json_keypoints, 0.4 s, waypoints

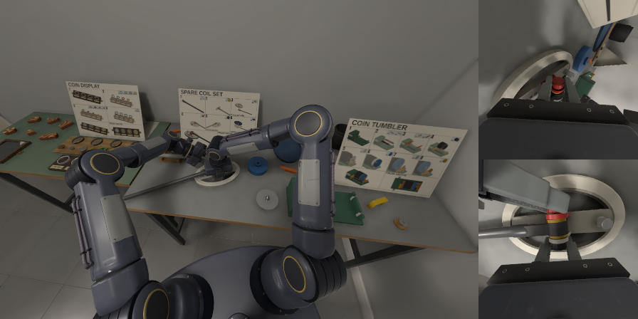R 490 -18 22, 13 8 -99, 7 -99 -7, 29. L 557 -12 50, -25 -77 -58, 4 -61 79, 24. Base. Camera 50 -17 650, 63 -15 -76, -23 -97 0
{"right": {"points": [474.3, -27.9, 140.6, 488.0, 6.1, 23.8, 491.5, -42.3, 20.2]}, "left": {"points": [587.7, 80.1, 119.7, 558.2, -25.9, 67.1, 556.3, 1.1, 32.2]}, "base": [0.0, 0.0, 0.000]}

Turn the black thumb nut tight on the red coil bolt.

{"right": {"points": [476.4, -44.9, 168.6, 490.0, -10.9, 51.8, 493.9, -59.2, 48.3]}, "left": {"points": [586.7, 77.6, 120.0, 557.2, -21.1, 57.7, 556.2, -8.8, 41.9]}, "base": [-0.3, 0.0, 0.000]}
